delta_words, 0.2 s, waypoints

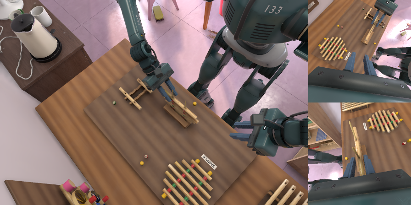R -9 746 363, 48 71 -51, -73 0 -69, 25. L 178 606 173, -51 81 28, 48 0 87, 25. Base. Camera 1721, -9 91 41, 99 10 0

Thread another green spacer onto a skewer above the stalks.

R right 0 cw 1 L left 1 tipaway 0 B500500500
